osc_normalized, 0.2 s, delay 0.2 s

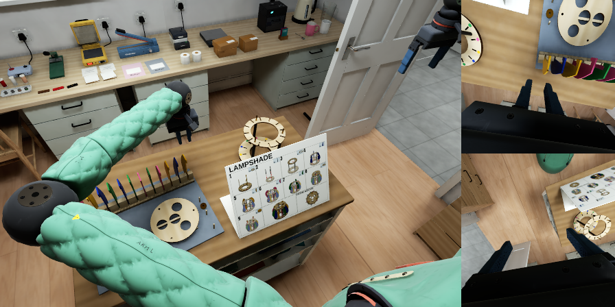R 631 -390 536, 0 0 -100, 0 100 0, 110. L 818 338 230, 0 -1 -100, -10 100 -1, 25. Base. Camera 107 410 970, 61 -22 -76, -31 -95 3

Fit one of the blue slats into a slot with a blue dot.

[0.003, 0.002, -0.001, 0.000, 0.000, 0.000, -1.00, -0.014, 0.066, -0.089, -0.001, -0.002, 0.030, 0.54, 0.000, 0.000, 0.000]
